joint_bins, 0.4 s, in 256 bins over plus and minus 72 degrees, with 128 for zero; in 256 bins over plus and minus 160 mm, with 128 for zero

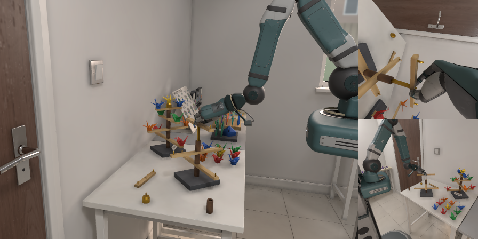R joints -10 27 143 -54 -64, 536 57 249, 68 -43 -59, 56 82 4, 7, tips 15 31 125, 16 61 126, 7 45 64. Torso joints 715. Base. Camera 108 1005 506, 47 -85 -23, -87 -49 3

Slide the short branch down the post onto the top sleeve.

128 138 126 120 128 0 128 128 128 128 128 128 128 128 128 128 128 128 128
